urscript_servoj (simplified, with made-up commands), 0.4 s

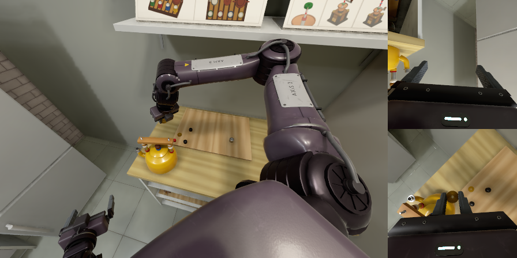R joints 110 45 -110 105 -67 -10 -32, 573 -187 213, 44 1 -90, 2 -100 0, 26. L joints -42 10 -3 133 0 -28 0, 426 202 85, 88 -9 -47, 16 98 9, 110. Torso joints 799. Base. Head -35 48. Camera 118 -46 648, 55 -38 -74, -57 -82 0
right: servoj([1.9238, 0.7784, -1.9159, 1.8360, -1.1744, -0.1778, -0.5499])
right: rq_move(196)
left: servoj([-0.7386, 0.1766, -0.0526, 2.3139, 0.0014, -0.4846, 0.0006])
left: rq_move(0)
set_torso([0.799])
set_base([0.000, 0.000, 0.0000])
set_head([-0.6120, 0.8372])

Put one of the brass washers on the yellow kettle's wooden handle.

right: servoj([1.9583, 0.5415, -1.8708, 1.8843, -1.2695, -0.1566, -0.2514])
right: rq_move(253)
left: servoj([-0.7384, 0.1766, -0.0527, 2.3127, 0.0012, -0.4836, 0.0007])
set_base([0.000, 0.000, -0.0004])
set_head([-0.6102, 0.8368])
